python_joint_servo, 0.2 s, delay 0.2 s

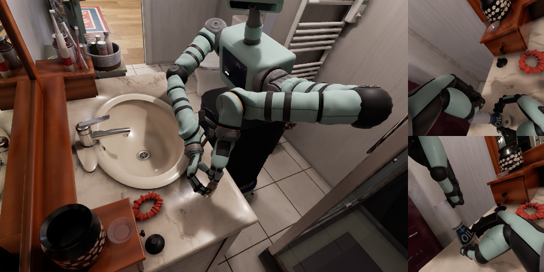R joints 88 -9 -77 58 -155 14 -65, 407 389 51, -39 84 -37, 90 43 2, 22, tips 17 20 105, 21 54 105, 7 55 105. L joints -4 121 18 132 106 -98 142, 413 393 130, 1 0 -100, -55 -84 0, 0, tips 14 -42 100, 19 -45 106, 4 -42 103. Torso joints 175. Camera 651 661 632, -40 -58 -71, -89 44 14
right.servo_j([1.527, -0.160, -1.336, 1.012, -2.698, 0.248, -1.138])
right.gripper.move(0.022)
right.move_thumb(0.017, 0.020, 0.105)
right.move_index(0.021, 0.054, 0.105)
right.move_middle(0.007, 0.055, 0.105)
left.servo_j([-0.062, 2.111, 0.311, 2.299, 1.852, -1.706, 2.474])
left.gripper.move(0.000)
left.move_thumb(0.014, -0.042, 0.100)
left.move_index(0.019, -0.045, 0.106)
left.move_middle(0.004, -0.042, 0.103)
torso.move(0.175)

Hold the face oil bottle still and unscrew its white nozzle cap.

right.servo_j([1.531, -0.161, -1.348, 0.995, -2.679, 0.243, -1.134])
right.gripper.move(0.007)
right.move_thumb(0.017, 0.058, 0.087)
right.move_index(0.017, 0.037, 0.099)
right.move_middle(0.005, 0.037, 0.097)
left.servo_j([-0.064, 2.111, 0.311, 2.293, 1.853, -1.704, 2.466])
left.move_thumb(0.012, -0.034, 0.102)
left.move_index(0.020, -0.042, 0.105)
left.move_middle(0.005, -0.043, 0.104)
